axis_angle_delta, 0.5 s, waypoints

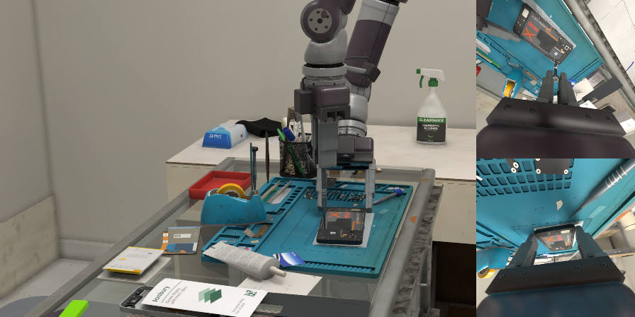R 402 74 25, -8 60 -80, -99 -14 0, 74. L 408 204 145, 0 0 -100, -58 82 0, 14. Base. Camera 121 1414 486, 33 -91 -26, -94 -33 -3

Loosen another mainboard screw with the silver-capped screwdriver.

right position: 0.0 0.0 0.0; rotation: 0.47 -0.66 -0.59 0.1; gripper: 6.8
left position: 0.5 0.0 0.2; rotation: 0.00 0.00 -1.00 61.1; gripper: 0.0
base: 0.0 0.0 0.0
